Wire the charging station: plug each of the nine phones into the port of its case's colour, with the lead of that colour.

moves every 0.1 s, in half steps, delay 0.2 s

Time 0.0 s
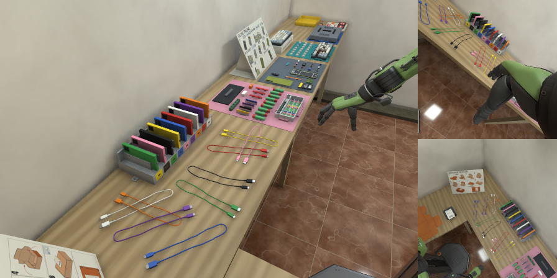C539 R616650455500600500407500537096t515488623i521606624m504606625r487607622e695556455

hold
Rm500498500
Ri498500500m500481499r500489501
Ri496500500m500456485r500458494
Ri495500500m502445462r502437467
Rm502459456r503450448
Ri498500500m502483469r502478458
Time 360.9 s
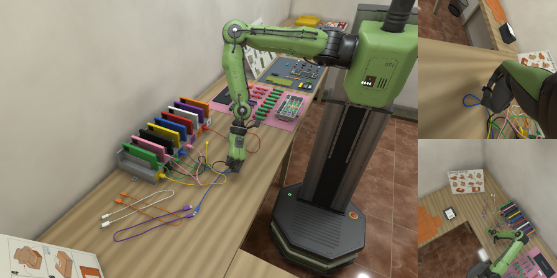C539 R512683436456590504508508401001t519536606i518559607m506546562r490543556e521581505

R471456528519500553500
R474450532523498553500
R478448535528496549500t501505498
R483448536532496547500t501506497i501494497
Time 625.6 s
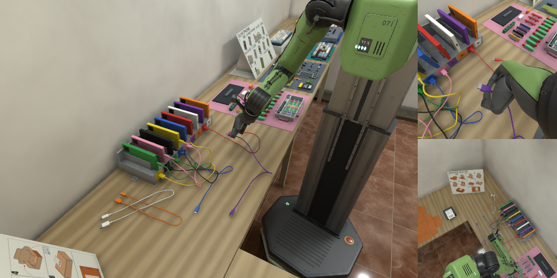C539 R516672466458587474513535593004t518533606i518559608m507545563r490543556e573625514

R440552540526524489500t501509496i502490495
R431548529522526491500t501511494i502489493
R432542517516528492500t502513493i503487492
R439534509512528494500t502515492i503486491
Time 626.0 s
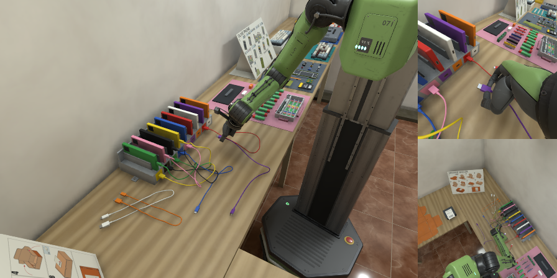C539 R504682475462592497531516594004t518533606i518559608m507545563r490543556e563626505

R449526506511526495500t502516491i503484490
R462518504508522494500t502518490i503483489
R474514502506518495500
R487506502504510498500t501514493i502487492
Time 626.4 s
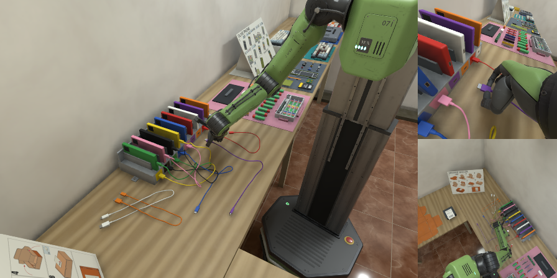C539 R493689477467594511549507587003t518534606i519558607m507545563r490543556e553626492

Rt501509495i502491495m500500499r500501499
Rt501508496i502492496
hold
hold
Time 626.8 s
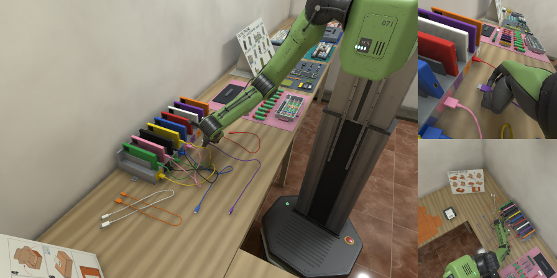C539 R492689477469594513553505585003t518533606i519559608m507545562r490544555e550626489

hold
hold
hold
hold
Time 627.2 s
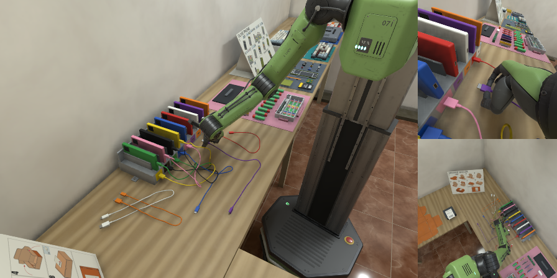C539 R492689477469594513553505585003t518533606i520559608m507545562r490544555e551626490

hold
hold
hold
hold
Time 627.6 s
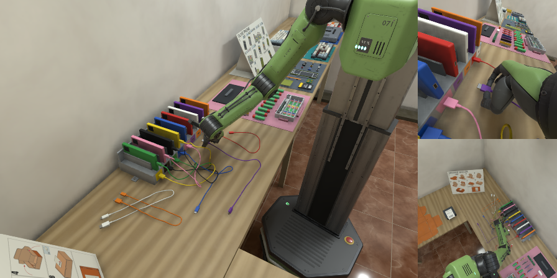C539 R492689477469594513553506585003t518533606i520559608m507545562r490544555e551626490

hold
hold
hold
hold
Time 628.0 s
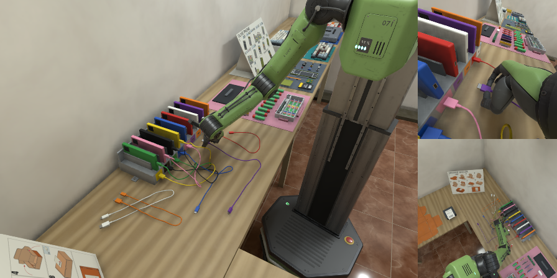C539 R492689477469594513553506585003t518533606i520559608m507545562r490544555e551626490

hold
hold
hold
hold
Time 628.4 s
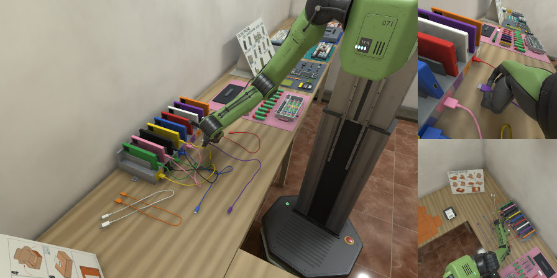C539 R492689477469594513553506585003t518533606i520559608m507545562r490544555e551626490

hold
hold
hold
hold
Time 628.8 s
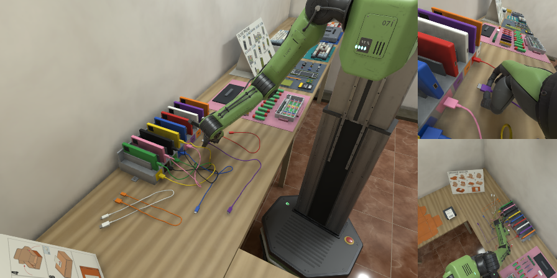C539 R492689477469594513553506585003t518533606i520559608m507545562r490544555e551626490

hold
Rt502508496m500500501r500499501
hold
hold
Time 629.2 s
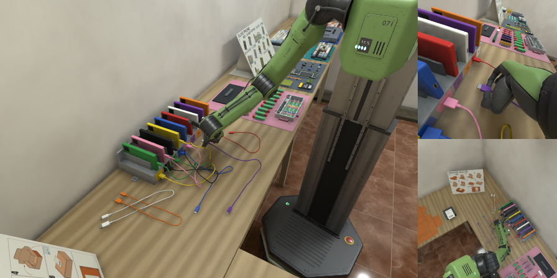C539 R492689477469594513553506585004t519533606i520559608m507545562r490543555e551626490

hold
hold
hold
hold
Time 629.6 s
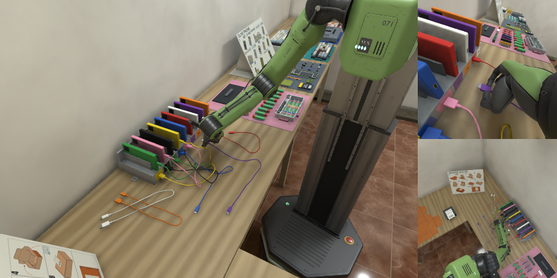C539 R492689477469594513553506585004t519533606i520559608m507545563r490543556e551626490

hold
hold
hold
hold
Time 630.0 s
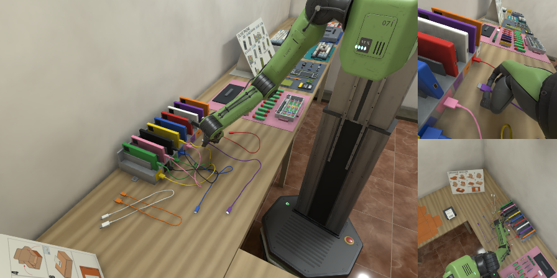C539 R492689477469594513553506585004t519533606i520559608m507545563r490543556e551626490

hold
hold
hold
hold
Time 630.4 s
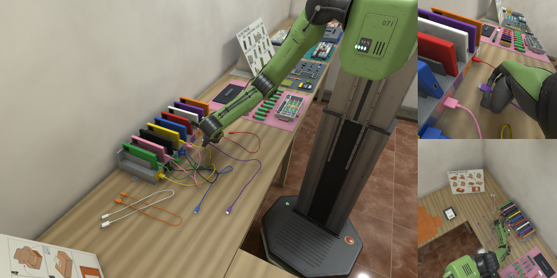C539 R492689477469594513553506585004t519533606i520559608m507545563r490543556e551626490

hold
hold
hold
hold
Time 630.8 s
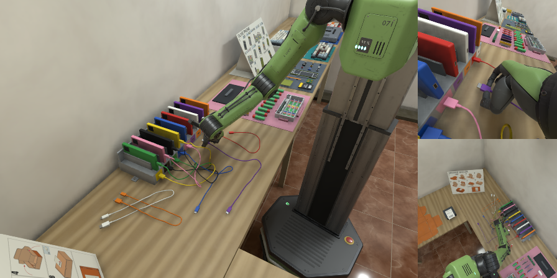C539 R492689477469594513553506585004t519533606i520559608m507545563r490543556e551626490

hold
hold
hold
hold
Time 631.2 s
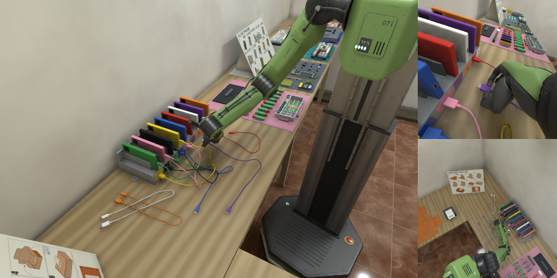C539 R492689477469594513553506585004t519533606i520559608m507545563r490543556e551626490

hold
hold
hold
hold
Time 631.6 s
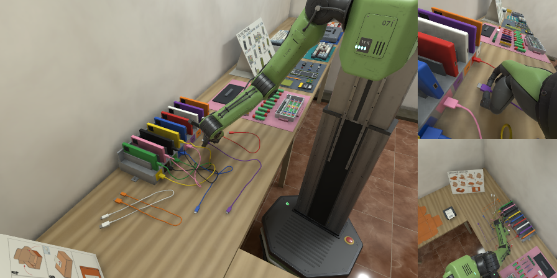C539 R492689477469594513553506585004t519533606i520559608m507545563r490543556e551626490

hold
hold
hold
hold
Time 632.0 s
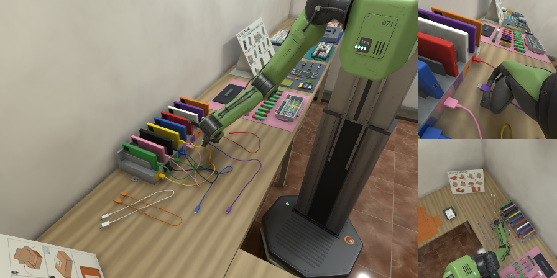C539 R492689477469594513553506585004t519533606i520559608m507545563r490543556e551626490

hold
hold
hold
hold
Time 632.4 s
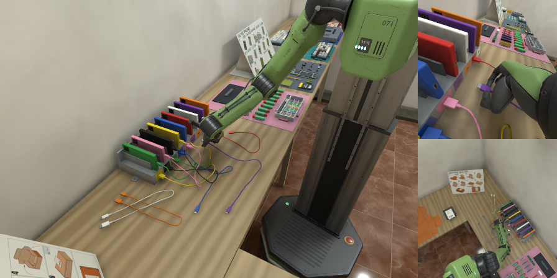C539 R492689477469594513553506585004t519533606i520559608m507545563r490543556e551626490

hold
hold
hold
R504486494497494504500
